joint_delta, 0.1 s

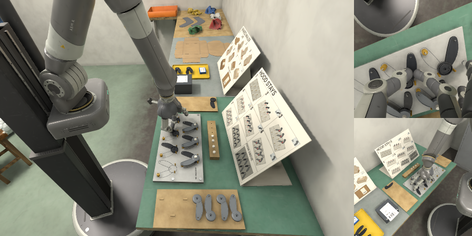R joints 25 28 16 137 -27 19 -41, 415 -53 840, 2 2 -100, 69 73 3, 0, tips 0 -13 176, 30 111 168, 0 11 178, -30 110 168. Torso joints 770. Base. Camera 307 -674 1485, 16 71 -68, 96 -27 -6

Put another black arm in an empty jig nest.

R496504496499499496504499t500502499i500501500m500496498r500500500 B500500500
